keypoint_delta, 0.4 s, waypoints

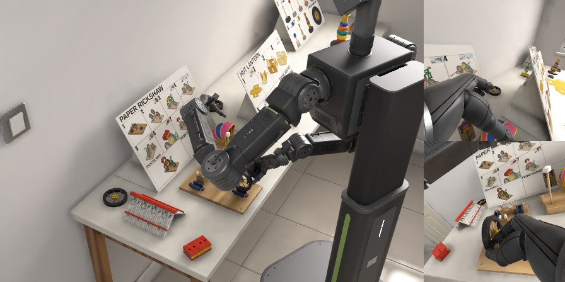R 128 1121 1262, -45 43 -78, -82 15 56, 0, tips 13 31 104, 13 48 105, 6 38 52, -8 36 47, -18 35 42. L 17 1013 1539, 66 63 41, 45 11 -89, 81, tips 13 10 103, 18 -89 104, 3 -90 105, -11 -90 102, -24 -88 86. Base. Camera 1984, 0 60 80, 100 0 0

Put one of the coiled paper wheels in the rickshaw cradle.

R499504500503500498496501503t501513496i502487495m500500500r500498502l500500500 L500500501500500499500500499t500500500i500500500m500500500 B500500500
